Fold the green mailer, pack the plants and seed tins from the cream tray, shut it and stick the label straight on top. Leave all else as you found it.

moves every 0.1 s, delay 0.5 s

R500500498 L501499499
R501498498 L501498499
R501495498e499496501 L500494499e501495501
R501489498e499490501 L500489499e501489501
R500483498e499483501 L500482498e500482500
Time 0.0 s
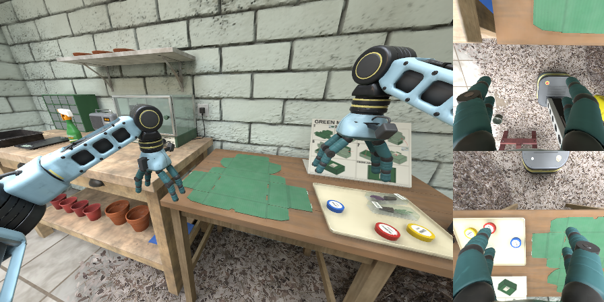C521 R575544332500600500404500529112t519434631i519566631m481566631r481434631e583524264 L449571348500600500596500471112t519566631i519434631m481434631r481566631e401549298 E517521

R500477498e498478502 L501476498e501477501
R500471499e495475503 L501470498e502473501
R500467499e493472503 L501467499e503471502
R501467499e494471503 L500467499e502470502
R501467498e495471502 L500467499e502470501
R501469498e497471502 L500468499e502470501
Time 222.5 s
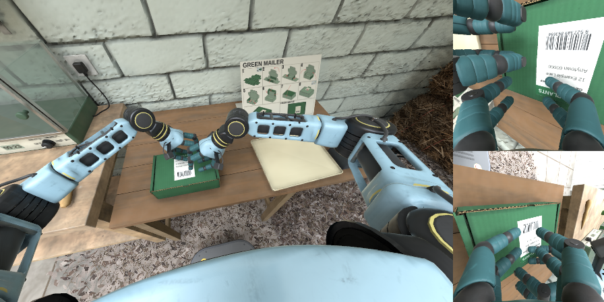C554 R469618319437577486425436485022t519481631i519519631m481519631r481481631e578570310 L466621337549587510415550482049t518533631i519467631m481467631r481531631e397578267 E488554

R500507499 L498499499r500514501
L496498499t501496498
Rr500497501 L495497499
Rr500495501 L494496498r500514501
Rt500497501r500494502 L494494498
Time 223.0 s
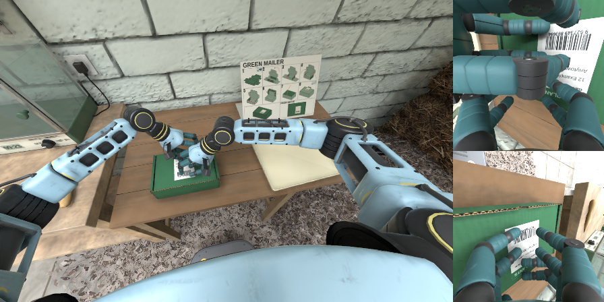C554 R464623318437577487425436485022t519481631i519519631m481519631r481482631e573572311 L466621337549587510415550482049t518533631i519467631m481467631r481532631e397578267 E488554

Rt500496501r500493502 L494494497
Rt500495502r500492502 L496494498
Rt500494502r500491502 Lt500495500i500504500m500504500r500499501
Rt500493502r500490503 Lt500493499i500509499m500510499r500491499
Rr500489503 Lt500489498i500515497m500515497r500484497
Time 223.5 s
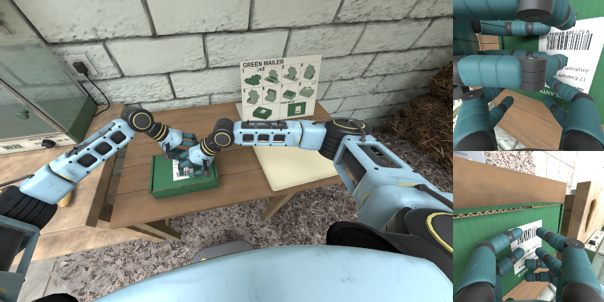C554 R464624318437577487425436485019t519484630i519519631m481519631r481485630e573573311 L464621337549586511415551483052t519535631i519467631m481467631r481533631e396578266 E488554

Rt500492502r500489503 Lt500490498i500512498m500512497r500486497
Rr500488503 L500496499t501498500i500493501m500493501r500505501
Rr500487503 Lm500488502
Rt499492502r500487503
Rr500486503
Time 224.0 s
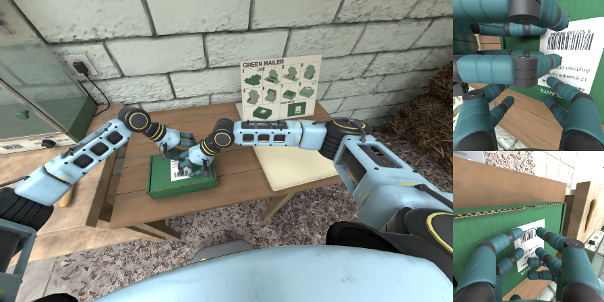C554 R464624318437577487425436485020t519483630i519519631m481519631r481485630e574573311 L463620336550586511416551483047t518535631i519472630m481472631r481531631e395578266 E488554

Lt501496499
R502505498t500492502r500486503
R502507499r500485503 Lt501495499
R502509499
R502511499r500484504 Lt502494498r500502499
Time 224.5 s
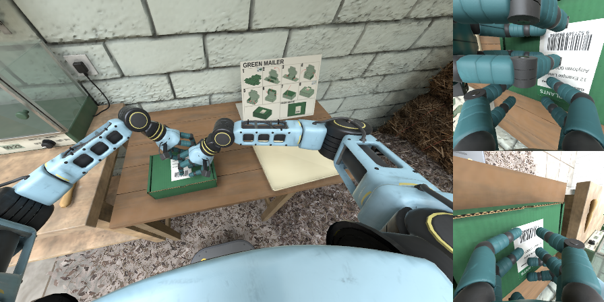C554 R464623318437576487425436485021t518482631i519519631m481519631r481483630e574572311 L463620336550586511416551483052t518536632i519468631m481467631r481532631e395578266 E488554

R501511498t500491502r500483504 L500495499
Rr500482504 L501493499t502493498r500501500
Rt501488503r500480504 L502491499t502492498
Rr500478504 L502489499t502491498
Rt501487503r500477504 L502488499t502489498
Rt501486503r500476505 L502488500t502487498
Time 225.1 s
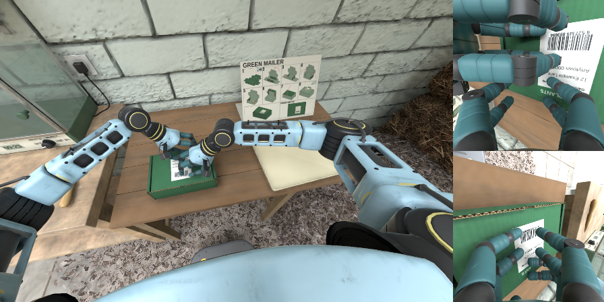C554 R464624318437576487425435484019t518484630i519519631m481519631r481486630e573573311 L463620337550586511416551483053t518536631i519467631m481467631r481533631e395578266 E488554

Rt501485503r500475505 L502489500t502485498
Rr500473505 Lt502482497
Rt501484503r500472505 Lt502480497
Rt501484503r500471505 Lt502478496
Rt501483503r500470505 Lt502477496
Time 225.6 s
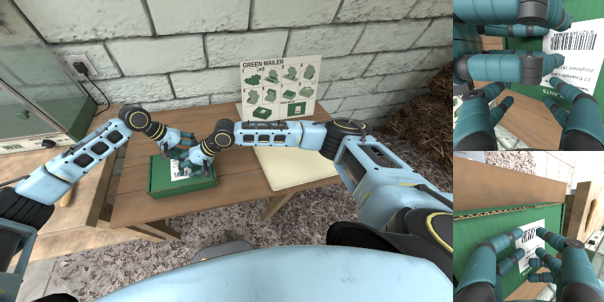C554 R464624318437576488425436484019t518484630i519519631m481519631r481486629e574573311 L464619337550586512416552484057t518541631i519467631m481467631r481533631e395578266 E488554

Rr500469505 Lt502476495
R501512498t501483503r500468505 Lt502474495
Rt501483504r500468505 Lt502473494
R501512498t501482503r500467504 Lt502472493
Rr500466504 Lt502471493
Rt500482503r500465504 Lt502470492
Rr500473503 L499500499t500504501
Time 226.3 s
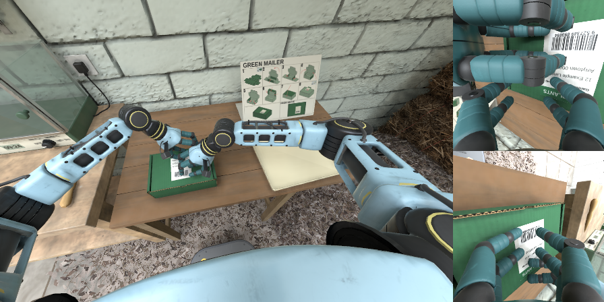C554 R464623318437576488425435484020t519483630i519519631m481519631r481485629e574573311 L465619337550586512416552485057t518541632i519467631m481467631r481533631e396578266 E488554

Lt499517505
Lt499519506
Lt499511503
Lt499505501
Rr500474503 L497494500
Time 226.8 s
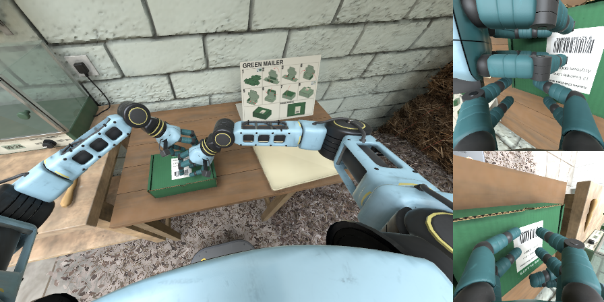C554 R464624319436576488425435484022t519481631i519519631m481519631r481480631e573573312 L464617337550586510415551483030t520513625i519467631m481467631r481533631e396577268 E488554

Rt500484503 L492485501
L484478498
L476476493
R500508498 L466479484
R500503498t499483503 L456483476
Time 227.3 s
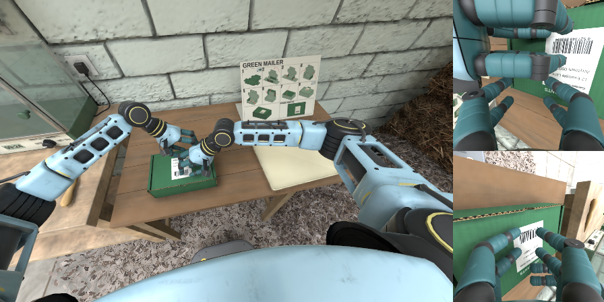C554 R464624319437576488425435484022t519481631i519519631m481519631r481481631e573573312 L464617337549587509415550482049t519533631i519467631m481467631r481533631e396577268 E488554

R499497498 L449486469
R499492498r500475503 L446487466
R497491504t500488502 L446487464e471482453
R492492512500500498500t500492501r500482501 L446488464e474479452
R486494521500500496500t500508498i500495499m500496499r500509498 L446487464
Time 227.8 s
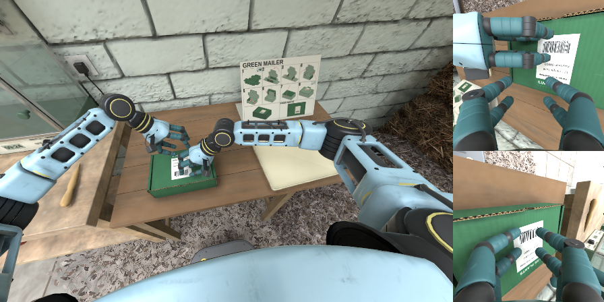C554 R464623319437576488425435484023t519480631i519519631m481519631r481480631e573573312 L454608333549586510415550482049t518533631i519467631m481467631r481533631e389573262 E488554

R479497528501500495500t500520495i500487496m500488496r500525493 L445488464
R475498531501500495500t500527491i500477490m500477490r500540486 L455490471
R474497532502500495500t500526489i500472484m500472485r500542480 L472494480
R480497525502500496500t500497501i500510503m500509503r500497501
R489498516
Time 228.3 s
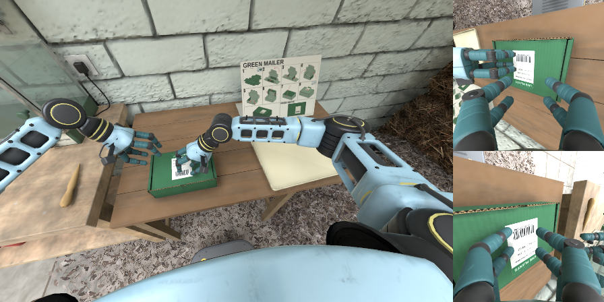C554 R461620321438578487424437485035t518468634i519519631m481519631r481465634e570571313 L432603320549586510415550482049t518533631i519467631m481467631r481533631e378566243 E488554

hold
Rr500492502
hold
hold
R499500500
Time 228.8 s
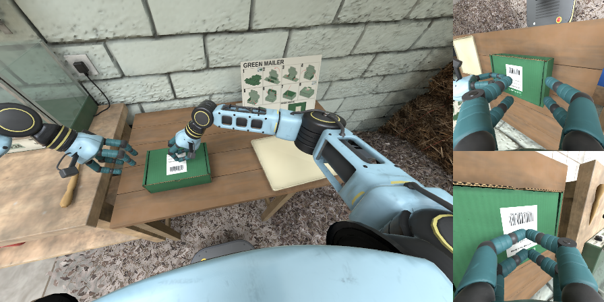C554 R453620332444582488420442483008t518486629i519510628m481511628r481489629e557569314 L421601312549586510415550482049t518533631i519467631m481467631r481533631e375561233 E488554

R494502505
R488505511
R484507514500501500500
R484508513
R489508509
R495509503
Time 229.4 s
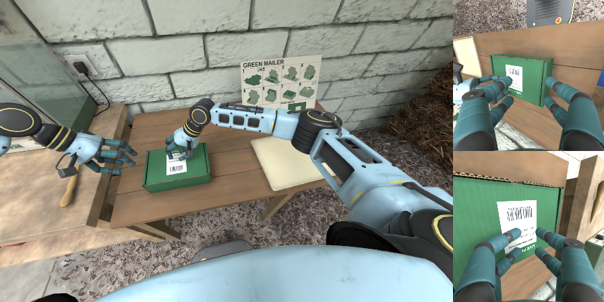C554 R452620333444582488420443483021t518482631i519519631m481518631r481481631e555569314 L421601312549586509415550482049t518533631i519467631m481467631r481533631e375561233 E488554

R501507491e502500500
R505504478
R507502469
R508502464t501498501r500496501
R509501463r500496502
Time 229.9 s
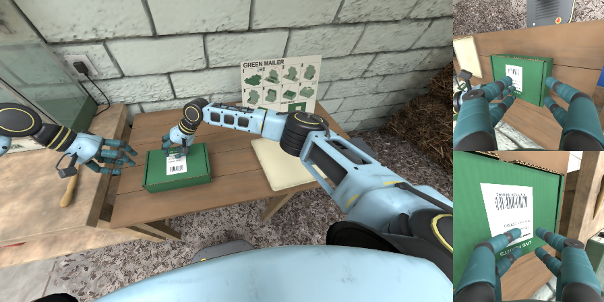C554 R447623338444582488420443484021t518482631i519519631m481518631r481481631e547571313 L421601312549586509415550482049t518533631i519467631m481467631r481533631e375561233 E488554

R509502464t501497501r500495502
R507503473t500497501
R504503483t500497501r500495502
R503493492r500494502
R502482496
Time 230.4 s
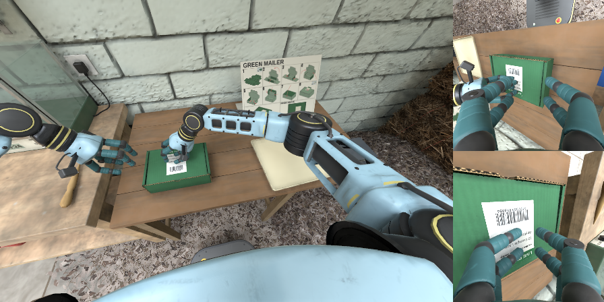C554 R448624328444582490420443484020t519483630i519519631m481518631r481483630e553570314 L421601312549586509415550482049t518533631i519467631m481467631r481533631e375561233 E488554

R501471498t500497501e501486504
R501466498t500501500r500500499e500482505
R501474498r500502499
Rr500503499
hold
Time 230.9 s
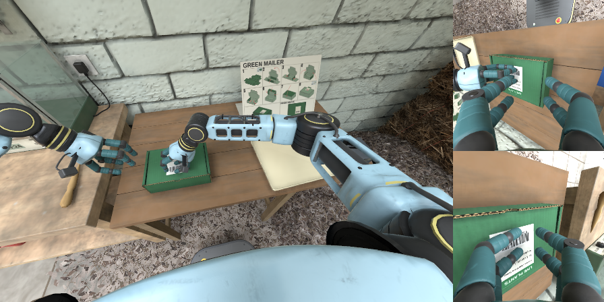C554 R450622321444582489420443484023t519480631i519519631m481518631r481480632e556570314 L421601312549586509415550482049t518533631i519467631m481467631r481533631e375561233 E488554

hold
hold
R521494500500500499500t500495500i500506500m500506501r500495500
R541489501t500486500i500514500m500515501r500486500
R557485502500500498500m500514500
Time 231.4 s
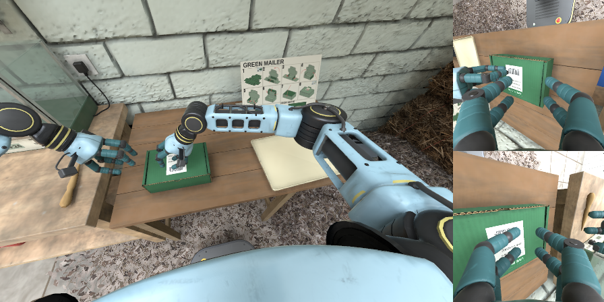C554 R449613321444582489420443484022t519481632i519519631m481518631r481480631e556565315 L421601312549586509415550482049t518533631i519467631m481467631r481533631e375561233 E488554

R564484502500500498500i500510500
R565484501500499497500
R565484501500499497500e555488486
R565485501500499497500e554487482
R565484502500500497500
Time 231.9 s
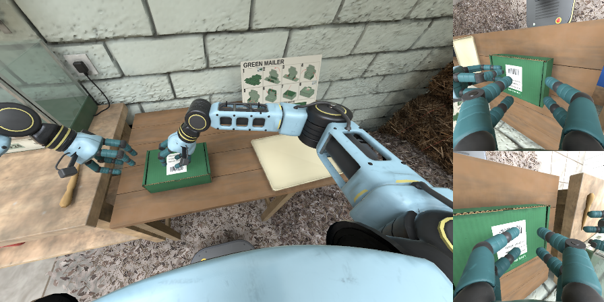C554 R459611322445583489419444484042t519470632i519528631m481528632r481471632e566564315 L421601312549586509415550482049t518533631i519467631m481467631r481533631e375561233 E488554

R565484501500500497500
R565484501500500496500
R565484501
R562485501500499497500
R545489500
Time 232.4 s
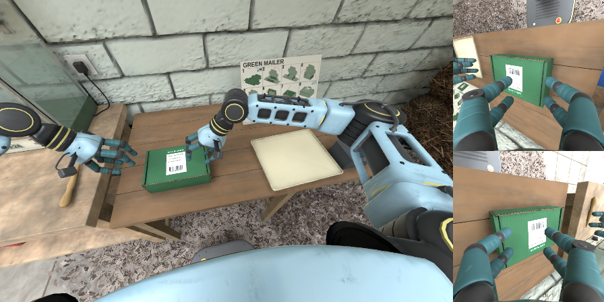C554 R482605323447584490418446483050t519467631i519533631m481533631r481467631e588560309 L421601312549586509415550482049t518533631i519467631m481467631r481533631e375561233 E488554

R526494499
hold
hold
R501500500500500499500
hold
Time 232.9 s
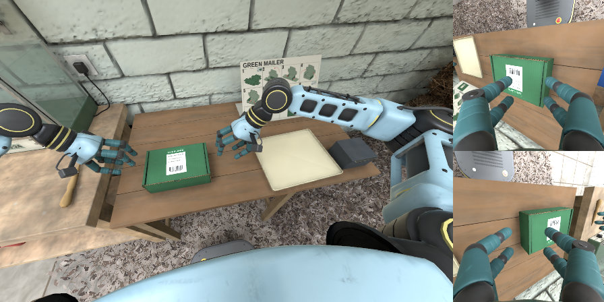C554 R508599324450586491416449483050t519467631i519533631m481533631r481467631e605556297 L421601312549586509415550482049t518533631i519467631m481467631r481533631e375561233 E488554

hold
R501499499
hold
hold
hold
